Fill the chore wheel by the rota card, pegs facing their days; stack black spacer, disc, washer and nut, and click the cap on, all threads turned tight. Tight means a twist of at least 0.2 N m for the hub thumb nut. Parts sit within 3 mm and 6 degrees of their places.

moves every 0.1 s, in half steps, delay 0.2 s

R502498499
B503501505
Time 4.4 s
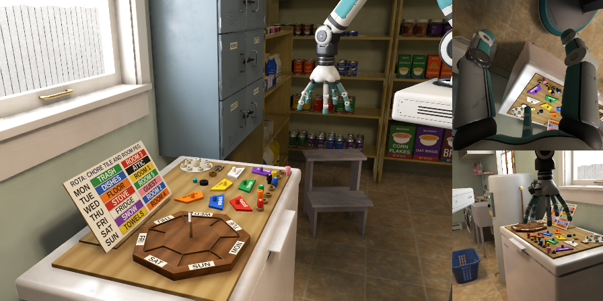C519 R588584613500600500430500428158t500410647i585472647m553573647r447573647l415472647e636448562

B509505517
B518510532
B527514547
B534518558
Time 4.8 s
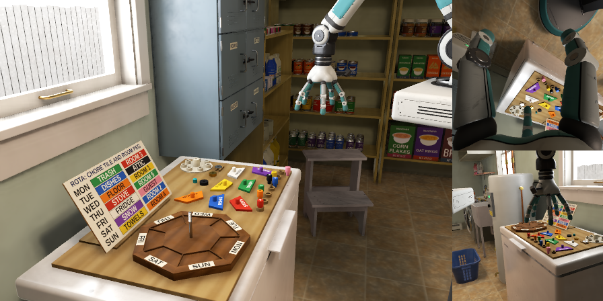C519 R583584610500600500433500426158t500410647i585472647m553573647r447573647l415472647e634448561

B538521566
R500500500 B539522570
B538521569
B535520563
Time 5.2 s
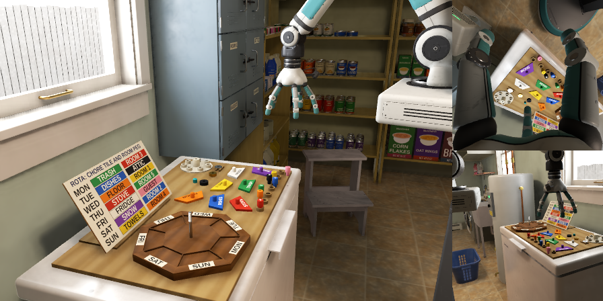C519 R551584596500600500447500415158t500410647i585472647m553573647r447573647l415472647e612448557

B530517554
B523513543
B514508528
B506503512
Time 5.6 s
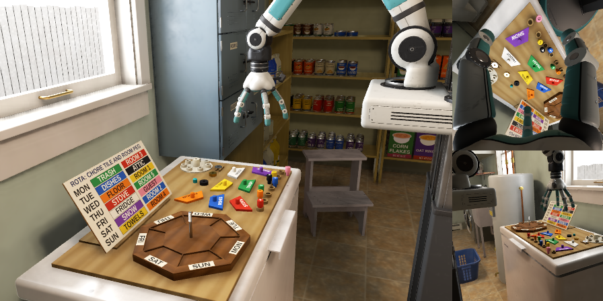C519 R523584576501600500464500407158t500410647i585472647m553573647r447573647l415472647e590448548

hold
hold
hold
hold
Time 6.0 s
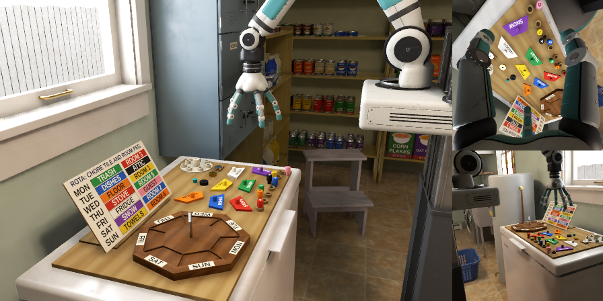C519 R519584572500600500467500406158t500410647i585472647m553573647r447573647l415472647e584448545

hold
Ri505499498l495499498
Ri513496493l487496493
Ri519494489l481494489
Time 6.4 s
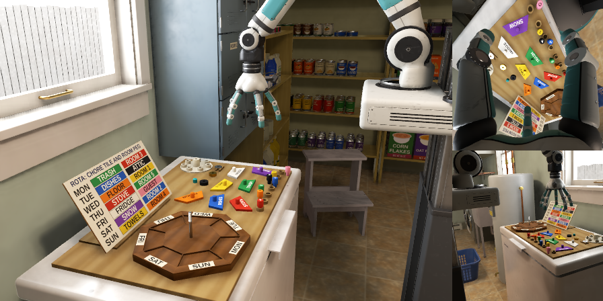C519 R519584571500600500467500406158t500410647i586472647m553573647r447573647l414472647e584448545

R504498502i518494488l482494488
Ri513496491l487496491
Ri509497493l491497493
Ri506498495l494498495
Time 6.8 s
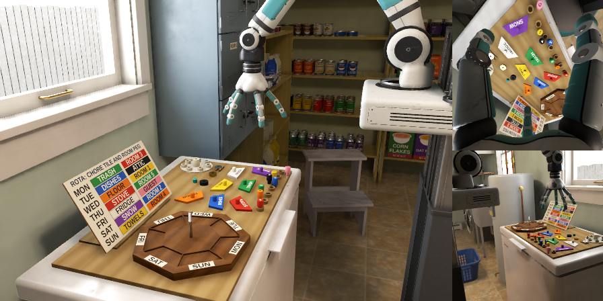C519 R519584572500600500467500406158t500410647i604466636m553573647r447573647l396466636e584448545

Ri505498496l495498496
R502500500500498500500t500502500m499499500r501499500
R502512500500488500500t500505500m497496500r503496500
R504524500500476500500t500508500m495493500r505493500
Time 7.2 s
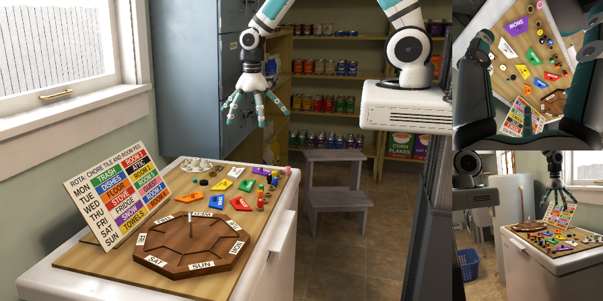C519 R519584572500600500467500406158t500410647i612464629m553573647r447573647l388464629e584448545

R504528500500468500500t500510500m494492500r506492500
R502524500500464500500t500510500m494491500r506491500
R504520500500462500500t500508500m494491500r506491500
R504520502500460502500t500506500m494491500r506491500
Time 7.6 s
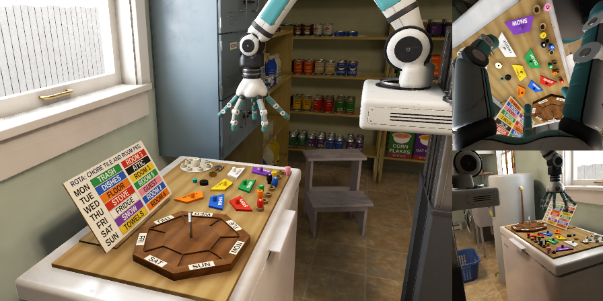C519 R519590572501600500489500401140t500422647i613463629m546563647r454563647l387463629e580450547

R502520502500460502500t500505500m494491500r506491500
R502520500500462500500t500506500m493491500r507491500
R502520500500462500500t500507500m493491500r507491500
R502520500500462500500t500508500m493491500r507491500
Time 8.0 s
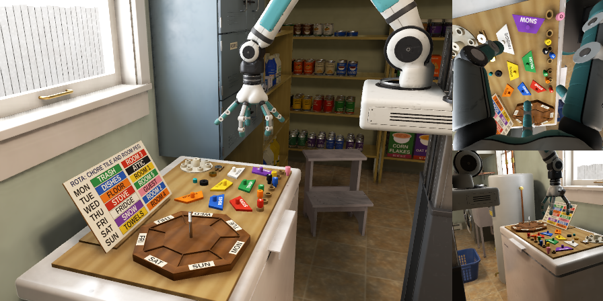C519 R519594572500600500515500401121t500429647i613463629m540554647r460554647l387463629e578452548

R504522500500462500500t500508500m493491500r507491500
R504522500500460500500t500508500m493491500r507491500
R504520502500460500500t500508500m493491500r507491500
R502520502500462500500t500508500m493490500r507490500
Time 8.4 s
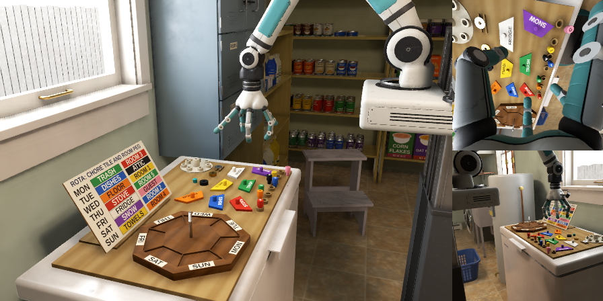C519 R519599572501600500543500410097t500438647i613463629m532544647r468544647l387463629e575454549

R502520500500462502500t500509500m493491500r507491500
R502522500500462502500t500510500m497495500r503495500
R504524500500468500500t500511500m497496500r503496500
R504526500500474500500t500511500
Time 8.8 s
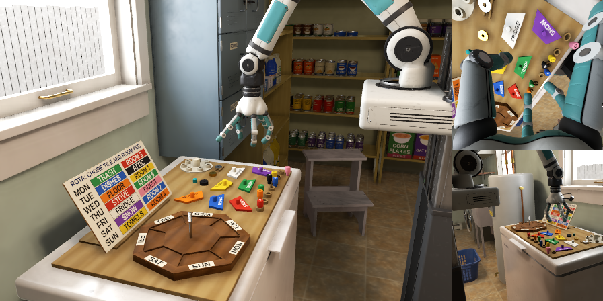C519 R519604572500600500568500427072t500448647i613463629m524533647r476533647l387463629e572456550

R504516500500484500500t500504499m497496499r503496499
Rt500513496i497501502m492489496r508489496l503501502
R502498500t500503500i499500500m500500499r500500499l501500500
Rt500506499i499500500m499498499r501498499l501500500
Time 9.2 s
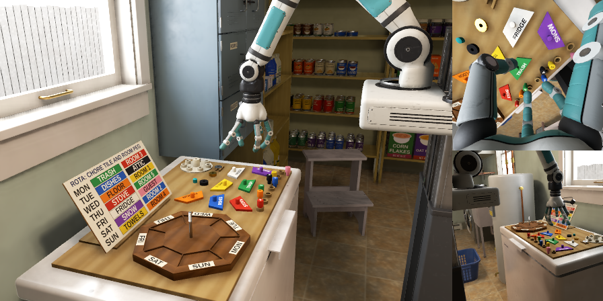C519 R519608572501600500579500439060t500459647i613463629m521529647r479529647l387463629e569459551

Rt500498502i502499498m504506502r496506502l498499498
hold
R504498502t500498501i501500500l499500500
R506498503
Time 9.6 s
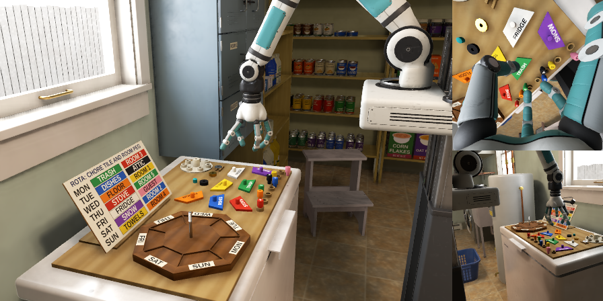C519 R519608572500600500579500439054t500464646i612463629m520528646r480528646l388463629e569459551

hold
hold
hold
R495510487t500504500m498497500r502497500
R487522474t500507500m496494500r504494500
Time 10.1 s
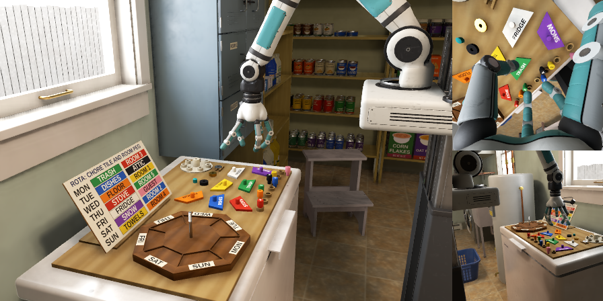C519 R519608572500600500579500439058t500463647i613463629m522530647r478530647l387463629e569459552

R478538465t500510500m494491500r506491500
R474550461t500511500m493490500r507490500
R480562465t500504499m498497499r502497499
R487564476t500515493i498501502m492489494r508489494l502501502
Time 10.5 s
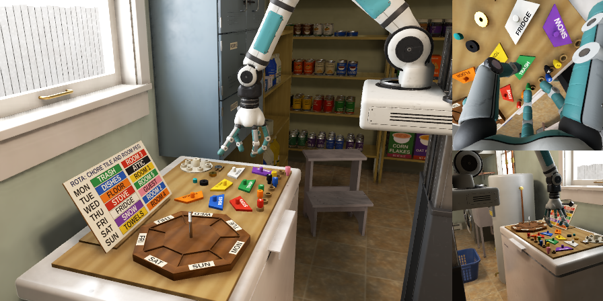C519 R516613567501600500579500439047t500469647i612463630m519526647r481526647l388463630e564462550

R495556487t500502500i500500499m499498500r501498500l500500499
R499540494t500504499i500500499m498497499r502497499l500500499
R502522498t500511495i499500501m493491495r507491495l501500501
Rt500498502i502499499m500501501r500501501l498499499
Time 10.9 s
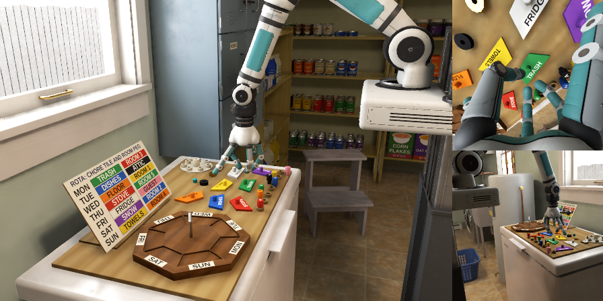C519 R513627561501600500579500439023t500482643i611464631m512516644r488517644l389464631e555472549

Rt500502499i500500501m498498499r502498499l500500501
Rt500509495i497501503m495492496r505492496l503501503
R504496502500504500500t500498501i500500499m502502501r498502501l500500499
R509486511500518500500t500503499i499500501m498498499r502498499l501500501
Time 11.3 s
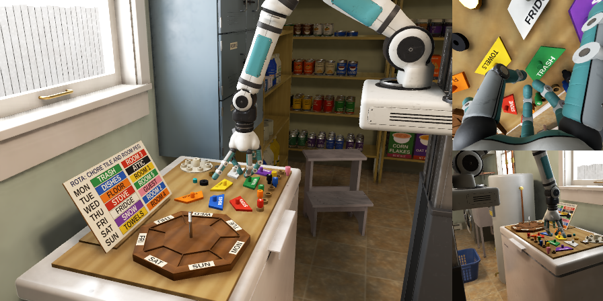C519 R513630561501600500579500439020t500482644i612463630m510515644r490515644l388463630e553474549

R514476520500536502500t500489506i502499498m505507505r495507505l498499498
R521480529500554502500i504499496l496499496
R523492531500562500500i503499497l497499497
R516512522500548500500r498502501
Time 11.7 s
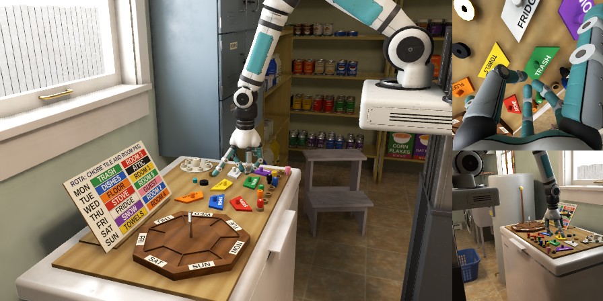C519 R514627564500600500566500425018t500483644i611464631m510514645r490514645l389464631e556471551

R507526509500526500500i502500498m501501500l498500498
R504522502500512500500
hold
Ri503499497l497499497
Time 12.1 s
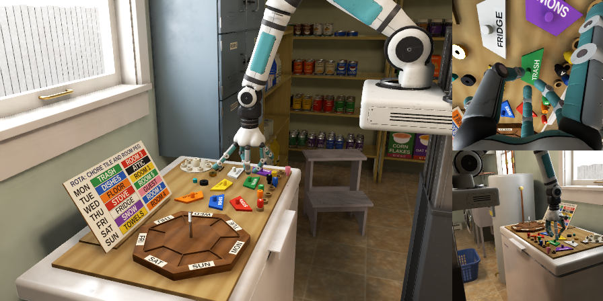C519 R517629567500600500541500409026t500479646i611464631m512517647r487517647l389464631e556473554

hold
R502500500t500502500i502499498m499499500r501499500l498499498
R502510500t500505500m497497500r503496500
R504518500
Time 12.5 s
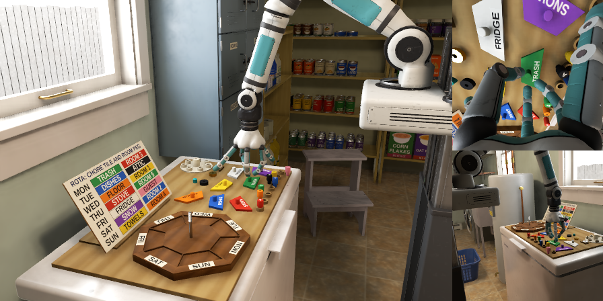C519 R517630567500600500539500408027t500478647i611464631m513517646r487517647l389464631e555474554

R504522500t500505500m497496500r503496500
R504522500t500505500m497496500r503496500
R504514500t500505500m497496500r503496500
Rt500505500m497496500r503496500
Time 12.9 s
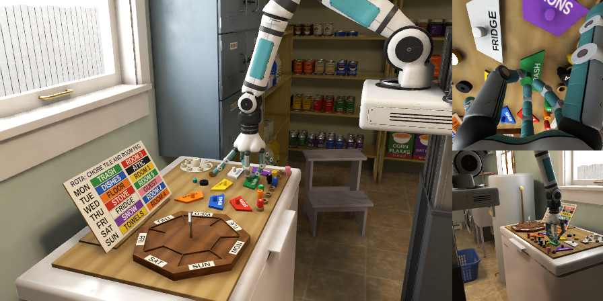C519 R517635567500600500539500408017t500484647i611464631m510514647r490513647l389464631e553478555

Rt500505500m497496500r504495500
Rt500502499m499498499r502498499
R502500502t500506496i499500500m497495497r504495496l501500500
R502498500t500510493i497501503m495493494r506492493l503501503
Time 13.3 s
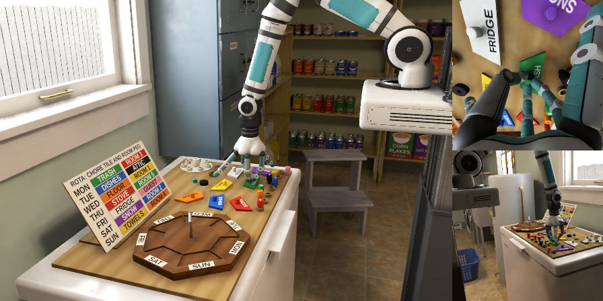C519 R517636567500600500539500408010t500488648i611464631m508511647r492511648l389464631e553478555

R502478498t500511493i494502505m494492494r506491493l506502505
R499456490i494502505r506492494l506502505
R494442463i494502505l506502505
R489440434i494502504l506502504
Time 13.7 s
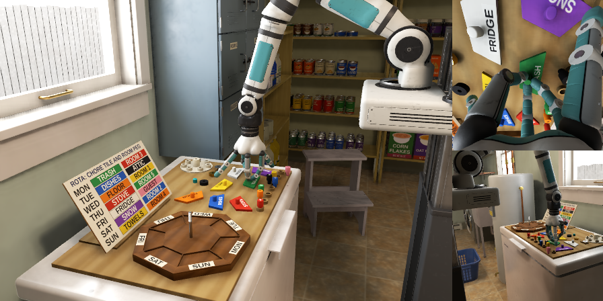C519 R517634567500600500539500408008t500488646i607465634m508510646r492510647l393465634e553477554

R484448414500502500500i496501503l504501503
R481460405
R483466403498504500500
R483470403498504500500
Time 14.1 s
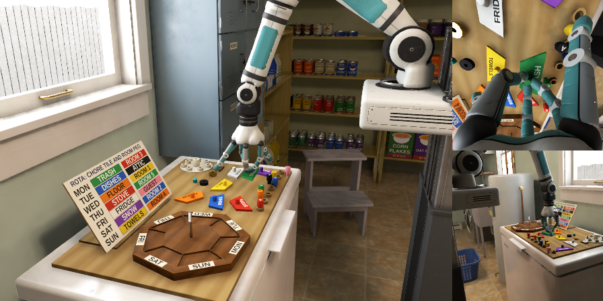C519 R514623554500600501539501408008t500489646i599468641m507510646r492510647l401468641e558468544

R481470403498504500500
R481470401498504500500
R481470401498504500500
R481472403498504500500
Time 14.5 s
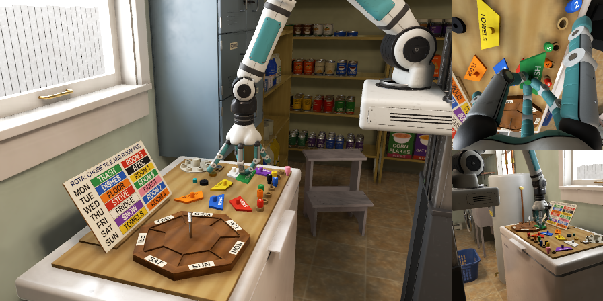C519 R510616533500600501536501407008t500489646i600467640m507510646r492510647l400467640e559464531

R483472403500504500500
R483470401500504500500
R481470401
R481470403498502500500
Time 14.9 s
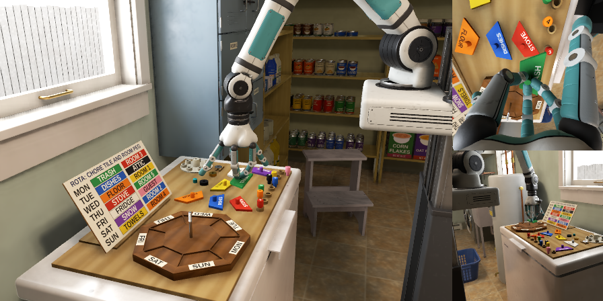C519 R505610511500600501533501406008t500489646i600467640m507510646r492510647l400467640e562463520

R483472403498504500500
R481474403498504502500
R481486401498504502500
R483504403498504500500
